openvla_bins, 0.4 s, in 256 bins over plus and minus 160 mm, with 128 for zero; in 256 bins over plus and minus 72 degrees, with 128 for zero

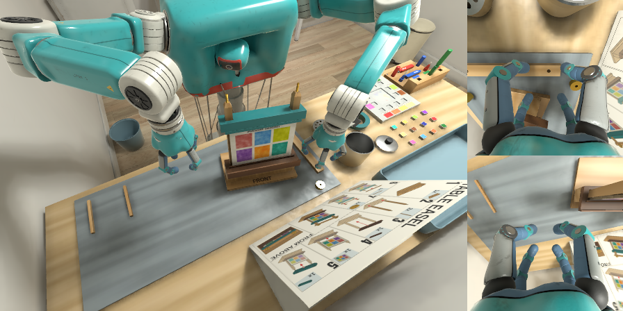R -117 11 501, 2 55 83, 84 45 -32, 38, tips 0 -26 123, 26 0 123, 0 26 123, -26 0 123. L 270 -3 685, 3 56 83, 95 24 -19, 66, tips 0 40 123, 40 0 123, 0 -39 123, -40 0 123. Base. Camera 646, -2 -55 -83

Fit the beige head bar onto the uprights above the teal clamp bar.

128 128 128 128 128 128 78 128 128 128 128 128 128 128 128 128 128 128 128 129 143 149 128 128 129 134 128 128 128 128 128 128 128 128 128 128 128 128 128 128 128
